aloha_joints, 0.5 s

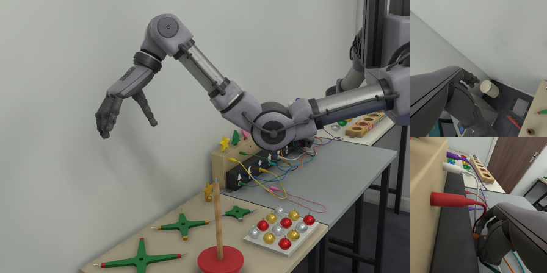R joints 5 45 37 15 -68 138, 188 -803 15, 15 -21 -97, -91 -42 -4, 0, tips 11 40 107, 21 53 111, 5 45 63, -12 43 56, -28 40 50. L joints 69 2 73 158 109 -166, 691 239 495, -6 9 -99, -86 -51 1, 96, tips 15 12 123, 26 -105 124, 5 -106 125, -16 -106 122, -40 -102 103. Torso joints 519. Base. Camera 412 1183 806, 11 -94 -34, -99 -9 -6
[1.203, 0.029, 1.267, 2.752, 1.905, -2.898, 1.00, 0.015, 0.012, 0.123, 0.026, -0.105, 0.124, 0.005, -0.106, 0.125, -0.016, -0.106, 0.122, -0.040, -0.102, 0.103, 0.084, 0.793, 0.649, 0.266, -1.193, 2.400, 0.00, 0.011, 0.040, 0.107, 0.021, 0.053, 0.111, 0.005, 0.045, 0.063, -0.012, 0.043, 0.056, -0.028, 0.040, 0.050, 0.519, 0.000, 0.000, 0.000]

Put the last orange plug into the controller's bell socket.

[1.209, 0.027, 1.256, 2.753, 1.900, -2.894, 1.00, 0.015, 0.012, 0.123, 0.026, -0.105, 0.124, 0.005, -0.106, 0.125, -0.016, -0.106, 0.122, -0.040, -0.102, 0.103, 0.048, 0.801, 0.695, 0.280, -1.194, 2.417, 0.00, 0.017, 0.049, 0.103, 0.020, 0.039, 0.102, 0.005, 0.044, 0.063, -0.012, 0.044, 0.056, -0.028, 0.040, 0.050, 0.518, 0.000, 0.000, 0.001]
